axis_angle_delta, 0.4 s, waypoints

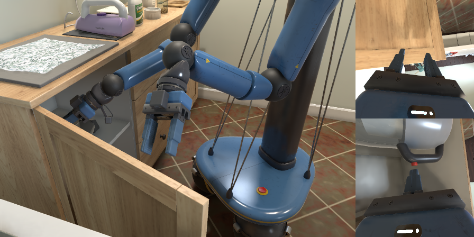R 781 -134 182, 85 -5 -53, 6 100 0, 0. L 600 324 340, 49 61 -62, -60 75 27, 52. Camera 764 772 702, -36 -78 -52, -91 42 0

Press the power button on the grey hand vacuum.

right position: 0.6 0.0 -1.2; rotation: 0.22 0.98 0.04 0.1
left position: -3.4 -0.5 2.8; rotation: -0.06 0.74 -0.67 0.1; gripper: 8.6
